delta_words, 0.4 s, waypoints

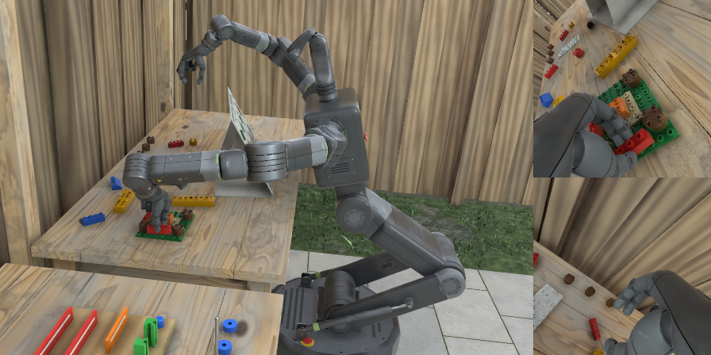R -249 435 1952, 0 100 0, -99 0 11, 38, tips 15 20 124, 24 73 125, 6 73 125, -10 40 66, -22 39 60. L -248 685 1279, 0 100 0, -11 0 -99, 10, tips 16 -32 124, 23 -58 125, 8 -57 126, -10 -42 56, -22 -41 51. Base. Camera 724, 2 38 92, 100 -6 0

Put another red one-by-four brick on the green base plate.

R right 0 close 1t500500500i500500500m500500500r500500500l500500500 L away 3 tipaway 1 cw 3 tipleft 1 close 10t502477492i498510496m498513493r499498499l500499499 B500500500
